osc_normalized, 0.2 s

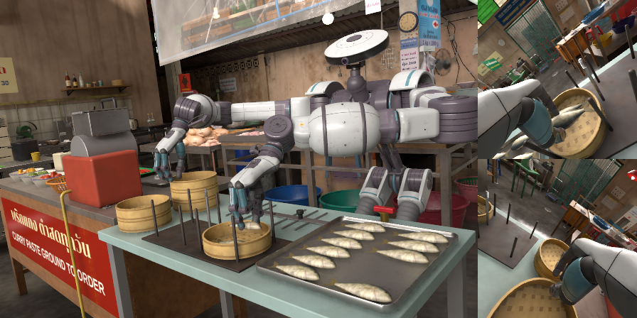R 833 -365 138, -1 0 -100, 100 -1 -1, 18, tips 22 39 153, 30 77 154, 6 77 154. L 935 84 71, 16 7 -99, -99 1 -16, 16, tips 21 -33 153, 23 -83 154, 9 -56 78. Base. Camera 1598 749 379, -69 -71 -15, -70 71 -11

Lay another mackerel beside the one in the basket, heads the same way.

[0.000, 0.001, -0.115, 0.000, 0.000, 0.000, 0.69, 0.000, 0.000, 0.000, 0.000, 0.000, 0.000, 0.000, 0.000, 0.000, -0.001, 0.001, -0.088, 0.003, 0.001, 0.016, 0.99, 0.000, 0.000, 0.000, 0.000, 0.000, 0.000, 0.000, 0.000, 0.000, 0.000, 0.000, 0.000]
